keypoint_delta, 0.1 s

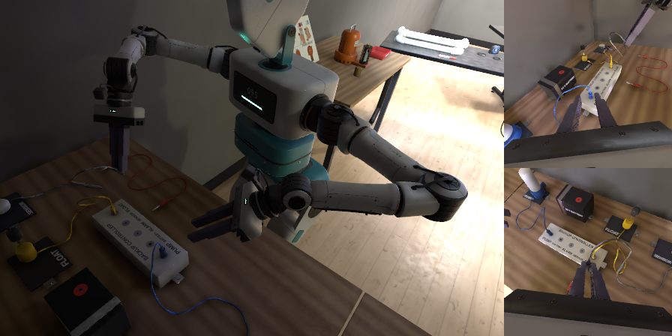R -330 571 675, -2 88 -47, -95 13 28, 12. L -90 584 475, -82 57 3, 4 0 100, 32. Base. Camera 762, 4 63 77, 100 -7 0

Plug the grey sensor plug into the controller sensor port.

R511521481483483475504479465 L500500500 B500500500
